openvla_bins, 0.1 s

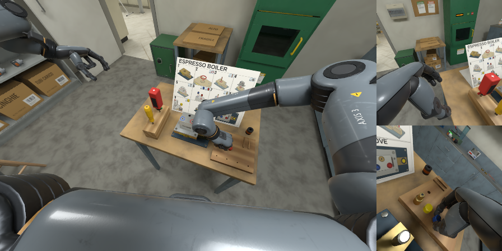R 159 96 627, 0 56 83, 99 10 -7, 2, tips 15 32 123, 24 58 125, 6 44 68, -13 41 60. L -383 -231 541, 48 60 64, -30 79 -53, 61, tips 17 -8 124, 27 -85 125, 6 -86 124, -13 -40 67. Base. Head 5 56. Camera 1433, 0 -56 -83

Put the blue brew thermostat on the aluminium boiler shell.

127 123 120 128 128 127 0 128 128 128 128 128 128 128 128 128 128 128 128 128 128 128 128 128 128 162 128 128 128 128 128 128 128 128 128 128 128 128 128 128 128 128 128
